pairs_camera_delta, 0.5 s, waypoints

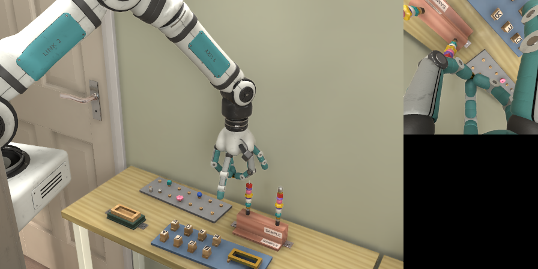R 88 114 1264, 0 89 45, -75 -30 59, 7, tips 0 -11 132, 97 -31 141, 7 9 133, -7 10 132, -97 -32 141. Base. Camera 832, 0 -90 -44

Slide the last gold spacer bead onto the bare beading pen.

position x=+48 y=+1 z=-6 rotation rx=-0.6 ry=+17.0 rz=+8.6 grip=-7 thumb thumb_x=+0 thumb_y=+2 thumb_z=-1 index index_x=+0 index_y=+0 index_z=+0 middle middle_x=-2 middle_y=-1 middle_z=-2 ring ring_x=+1 ring_y=-2 ring_z=-1 little little_x=+0 little_y=+0 little_z=+0 | base forward=+0 left=+0 turn_left=+0.0
